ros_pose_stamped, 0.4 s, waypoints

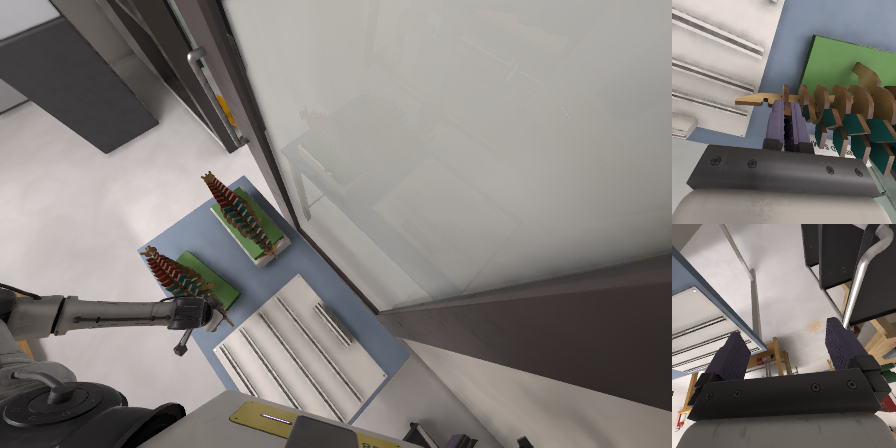R -23 -370 244, -30 7 -95, -62 -77 14, 94. L 139 387 154, 0 0 -100, 37 93 0, 6. Camera 215 13 980, 36 9 -93, 24 -97 0
right_pose: {position: {x: -0.0232, y: -0.3703, z: 0.2443}, orientation: {x: 0.927, y: -0.340, z: -0.157, w: 0.018}}
right_gripper: {position: 0.0940}
left_pose: {position: {x: 0.1394, y: 0.3868, z: 0.1536}, orientation: {x: -0.189, y: -0.982, z: 0.001, w: 0.000}}
left_gripper: {position: 0.0059}

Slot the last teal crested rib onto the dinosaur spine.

right_pose: {position: {x: -0.0235, y: -0.3704, z: 0.2440}, orientation: {x: 0.927, y: -0.340, z: -0.157, w: 0.018}}
left_pose: {position: {x: 0.1395, y: 0.3867, z: 0.1539}, orientation: {x: -0.190, y: -0.982, z: 0.002, w: 0.000}}
left_gripper: {position: 0.0209}
